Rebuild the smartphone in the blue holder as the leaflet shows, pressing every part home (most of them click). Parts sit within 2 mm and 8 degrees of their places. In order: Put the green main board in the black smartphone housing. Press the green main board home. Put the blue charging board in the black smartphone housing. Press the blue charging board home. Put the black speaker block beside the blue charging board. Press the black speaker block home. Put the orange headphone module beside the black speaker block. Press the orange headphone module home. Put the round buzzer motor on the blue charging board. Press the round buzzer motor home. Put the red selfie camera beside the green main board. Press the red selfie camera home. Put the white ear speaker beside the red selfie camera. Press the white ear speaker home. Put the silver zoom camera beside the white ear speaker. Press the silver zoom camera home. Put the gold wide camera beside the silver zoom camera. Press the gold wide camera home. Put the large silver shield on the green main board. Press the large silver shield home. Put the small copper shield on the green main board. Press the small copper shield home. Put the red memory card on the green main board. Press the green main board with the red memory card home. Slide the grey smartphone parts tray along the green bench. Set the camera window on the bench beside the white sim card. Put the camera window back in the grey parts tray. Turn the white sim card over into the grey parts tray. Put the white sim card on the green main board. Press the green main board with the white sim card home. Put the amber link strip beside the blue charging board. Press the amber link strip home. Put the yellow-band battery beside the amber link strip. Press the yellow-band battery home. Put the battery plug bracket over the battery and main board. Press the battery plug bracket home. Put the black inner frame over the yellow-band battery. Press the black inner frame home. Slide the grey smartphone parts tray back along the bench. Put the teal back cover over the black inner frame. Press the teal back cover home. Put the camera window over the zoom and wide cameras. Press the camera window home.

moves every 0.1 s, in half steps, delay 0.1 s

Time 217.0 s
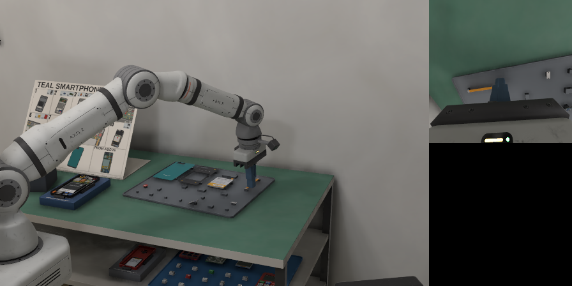C518 R530674686505600508442510419000e454585631

R473476502
R446484507499498503523
R417490510499494505500
R398494513500494507500
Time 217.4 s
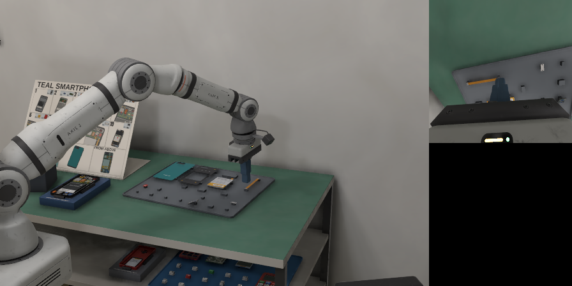C518 R524670686505600508443509419000e450579631

R392496514500494507500
R392498514500494507500
R392500514498494508500
R392500514498494508500
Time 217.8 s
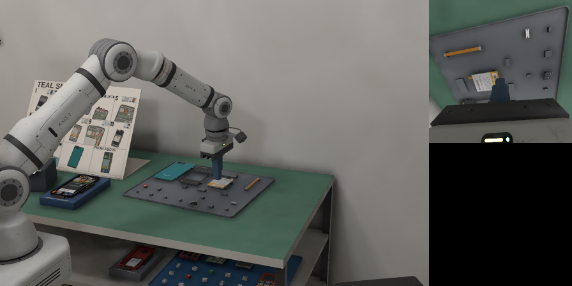C518 R502669689499600508446507416000e439567631

R392500514500494507500
R392500514500494507500
R392498514501494509500
R393498513501496509500
